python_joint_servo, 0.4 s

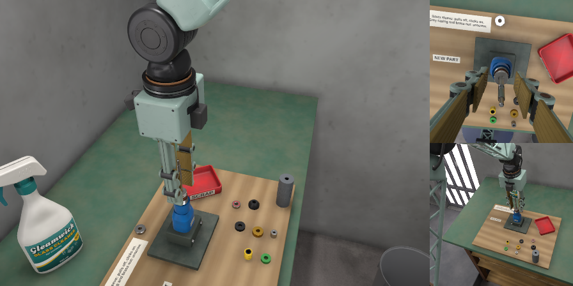R joints 1 34 100 0 46 -1, 795 -18 199, -1 0 -100, 0 -100 0, 48. Torso joints 148. Camera 555 454 727, 25 -74 -62, -95 -32 0
arm.servo_j([0.022, 0.587, 1.751, -0.006, 0.808, -0.014])
arm.gripper.move(0.048)
torso.move(0.148)

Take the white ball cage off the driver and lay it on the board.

arm.servo_j([0.023, 0.583, 1.758, -0.004, 0.798, -0.016])
arm.gripper.move(0.018)
